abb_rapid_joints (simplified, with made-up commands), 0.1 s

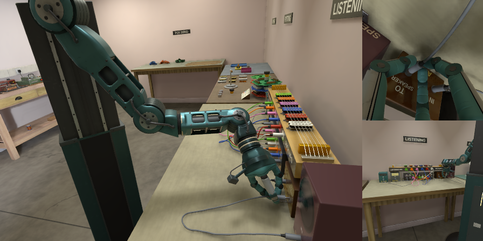R joints -63 25 63 -51 -77 -66, 407 407 42, 32 26 -91, -81 58 -12, 13, tips 0 -21 153, 9 5 153, -12 7 153. Torso joints 811. Base. Camera 726 -29 505, -83 41 -38, 48 87 -10
MoveAbsJ [-63.3,24.6,62.8,-51.3,-77.4,-66.1], v10, fine, tool0;
g_MoveTo 13.0;
Set_thumb [0.0,-20.9,152.6];
Set_index [8.5,4.9,153.4];
Set_middle [-11.9,6.9,152.8];
Set_torso [811.2];
Set_base [0.0,0.0,0.0];

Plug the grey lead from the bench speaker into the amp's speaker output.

MoveAbsJ [-63.1,27.1,59.3,-51.1,-77.7,-66.0], v150, fine, tool0;
g_MoveTo 0.0;
Set_thumb [0.0,-6.9,146.6];
Set_index [-7.5,-4.1,141.4];
Set_middle [5.1,-3.1,141.8];
Set_base [-0.1,0.0,0.0];
